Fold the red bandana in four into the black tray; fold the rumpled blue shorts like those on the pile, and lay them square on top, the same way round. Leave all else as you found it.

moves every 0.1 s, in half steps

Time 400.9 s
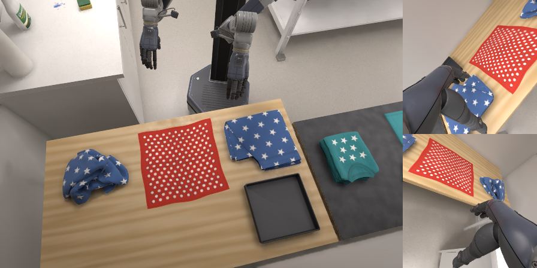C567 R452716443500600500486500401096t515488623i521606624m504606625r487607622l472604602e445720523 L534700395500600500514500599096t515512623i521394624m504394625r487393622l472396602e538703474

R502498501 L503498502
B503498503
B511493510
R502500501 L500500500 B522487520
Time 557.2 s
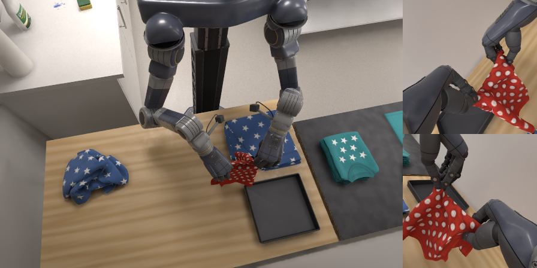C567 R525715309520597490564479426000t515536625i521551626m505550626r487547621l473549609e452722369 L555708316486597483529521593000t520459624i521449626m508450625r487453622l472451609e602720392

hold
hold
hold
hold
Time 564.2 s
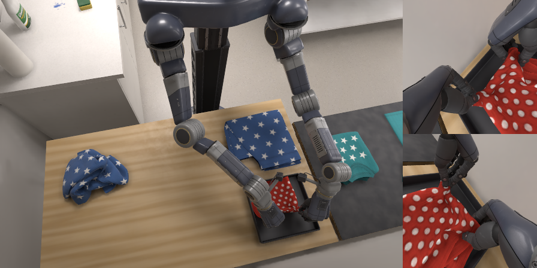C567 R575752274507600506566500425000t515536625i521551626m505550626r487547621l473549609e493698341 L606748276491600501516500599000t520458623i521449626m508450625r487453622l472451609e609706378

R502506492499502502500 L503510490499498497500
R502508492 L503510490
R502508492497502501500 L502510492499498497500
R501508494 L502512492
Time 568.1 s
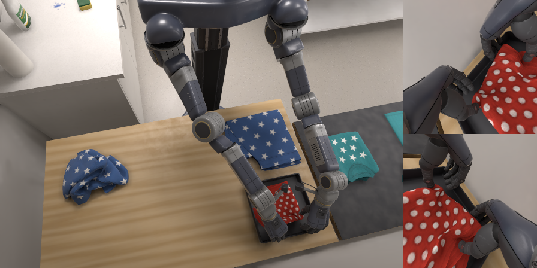C567 R577757265503600503563501422044t515517625i521576625m504576625r487577622l472579609e510685341 L608755270495600501512500599027t515474625i521432625m504432625r487432622l472430609e606702372

R496476503497498498500 L499482502497500501500
R495464502496498495500 L497472501493500501500
R495452502494500494500 L498464503493498501500e513502510
R493440505491500495500 L500450504491498500500
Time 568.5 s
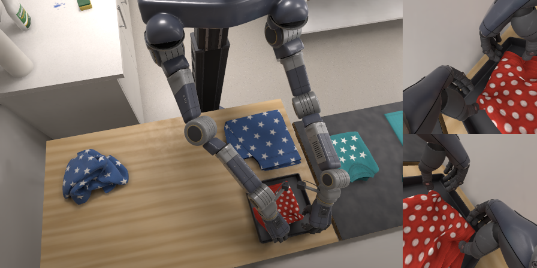C567 R577750264506600500563496423044t515517625i521576625m504576625r487577622l472579609e502690339 L608750269495600497512504599027t515474625i521432625m504432625r487432622l472430609e608703374

R492432507491500495500e455508486 L502442508491498500500
R481434514492504498500 L505440519492498498500
R468438524492506498500 L507442532492496498500
R458446529492506498500 L510448540492494498500
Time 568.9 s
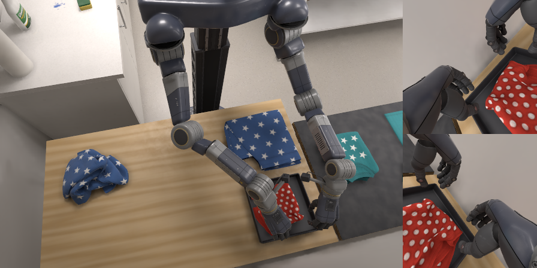C567 R573736266508599493561489421044t515517625i521576625m504576625r487577622l472579609e489694337 L610737273497599490510510599027t515474625i521432625m504432625r487432622l472430609e611706379

R453452531494508499500 L511454545495492497500
R449460533497508498500 L511460550497492498500
R445466536498508499500 L511464550498492499500
R443472537499508502500 L509470549498494499500
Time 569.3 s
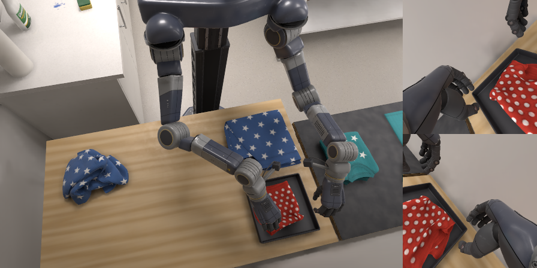C567 R562727273509599488556485418044t515517625i521576625m504576625r487577622l472579609e477701339 L613728283499599486504514599027t515474625i521432625m504432625r487432622l472430609e613711387

R441478536499508502500 L507476550500494500500
R439482535502508501500e457518515 L504482550
R439482535502508501500e457516515 L505482549503496499500
R439484535502508501500 L503484548503494499500
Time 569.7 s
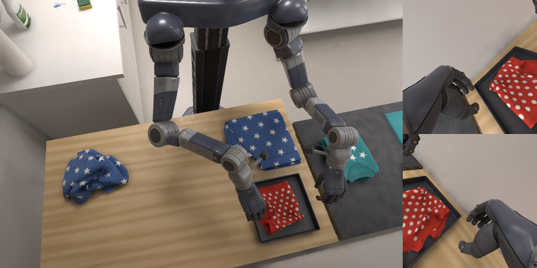C567 R549722280508599487550485415044t515517625i521576625m504576625r487577622l472579609e467705343 L614724293500599486500514599027t515474625i521432625m504432625r487432622l472430609e613715393

R439486535502508501500 L500486548
R439488535502508501500 L501488547502496501500
R438490536503508502500 L501490547503496499500
R437492535503508502500 L500490546503496499500e502508522
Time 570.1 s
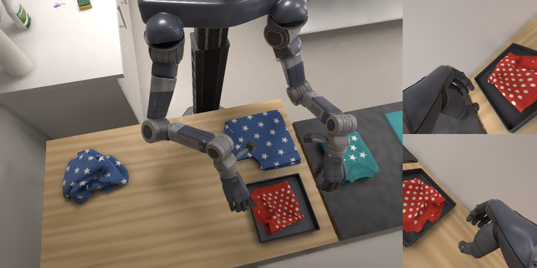C567 R538720287507599488545486412044t515517625i521576625m504576625r487577622l472579609e460711349 L615721302500599487497513599027t515474625i521432625m504432625r487432622l472430609e611719399

R438494532503506502500 L498492545504498500500
R447496530505506503500 L498496540504498500500
R456498526505506503500 L498498533504498500500
R467498518503504502500 L498498524
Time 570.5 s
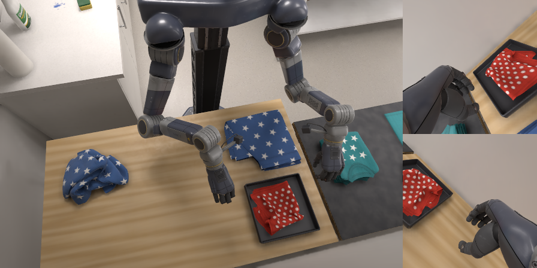C567 R524719294505599491540490409044t515517625i521576625m504576625r487577622l472579609e455714355 L615720312500599490495510599027t515474625i521432625m504432625r487432622l472430609e611721403

R477498512e487500507 L497498517503500499500
R487498507
L498498503502500501500
R499500502
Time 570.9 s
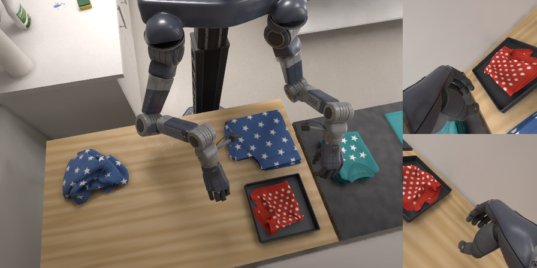C567 R521719295504600491540490409044t515517625i521576625m504576625r487577622l472579609e453715357 L614720314500600491494509599027t515474625i521432625m504432625r487432622l472430609e611721404

hold
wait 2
Rt504502500i500504500m500501500
Rt529517498i501519499m500513502r500505501l500501500
Rt549538485i503540492m500539500r499522501l497509499
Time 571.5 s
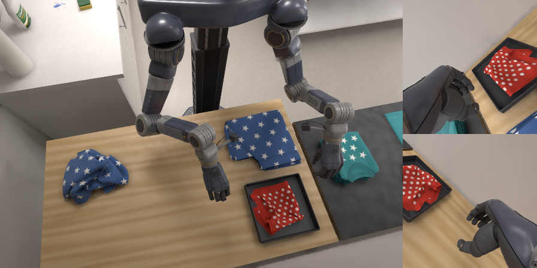C567 R521719295504600491540491409045t525522625i521583626m504580626r487578622l472579609e453715357 L614720314500600492494508599027t515474625i521432625m504432625r487432622l472430609e611721404

Rt546557468i505556476m500558489r497543494l494519495
Rt517563457i504544474m500557476r496554480l491533485
Rt487551464i503522482m500535478r496541477l492532480
Rt487527480i501508491r498521484
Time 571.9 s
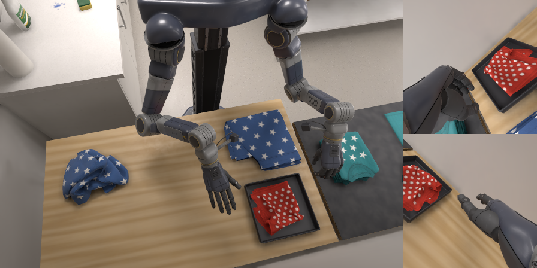C567 R521719295504600491540491409036t566593582i526640600m504648607r483636606l463613595e453715357 L614720314500600492494508599027t515474625i521432625m504432625r487432622l472430609e611721404

Rt495508493i501502498m500503497l498508492
Rt499496506i501493507m500475517r500492507l499500499
Rt493488514i502485514m501419518r503445522l501481512
Rt483483517i502474519m501395477r507404496l510438512
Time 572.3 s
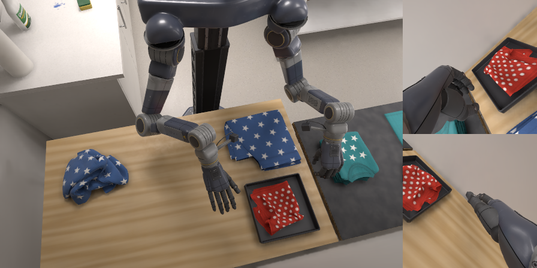C567 R521719295504600491540490409013t557596583i528634606m504615625r483623614l461614593e453715357 L614720314500600492494508599027t515474625i521432625m504432625r487432622l472430609e611721404

Rt475482512m501425441r507413453l517421478
Rt482488506r511457442l513445455
Rt490497500i500493504r501493464l508481461
Rt498497500i500495503m500500494r499500491l503499485
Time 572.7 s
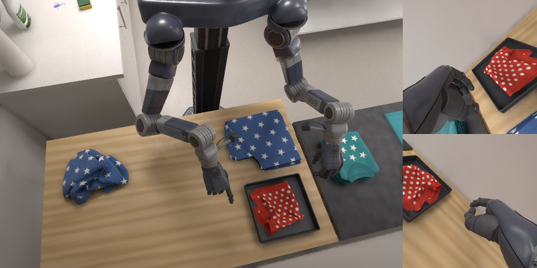C567 R521719295504600491540491409000t533580595i529614619m505540567r491537563l477537561e453715357 L614720314500600492494508599027t515474625i521432625m504432625r487432622l472430609e611721404

Rm500500497r499501495l501501495
R503498502502500501500l501501496 L496500500t500494500i500503501m500504501r500505500l500505500
R509498500503500502500t500499500r500500498l500501497 L488502498500504500500
R518500496507498504500 L476504493503508499500t500494500i500505500m500505500r500505500l500505500
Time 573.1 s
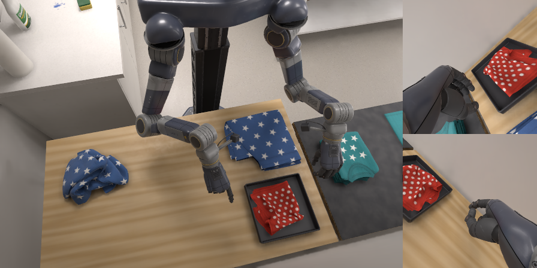C567 R522719295503600493540492409000t533578595i529610622m505540564r490538559l478537555e453714355 L613720314500600492496508600020t515470625i521434626m504434626r487436622l472434609e611721403

R529502493510498503500 L466506490503510499500t501498499i500502499m500501499r500503500l500503500
R539504492513496505500 L457510487504512500500t501492498i500505499m500503499
R544506490516494509500 L447516484504514500500t500499500i500503500m500503500
R549510491516494509500 L444520482505516498500t500495499i500503500m500501500
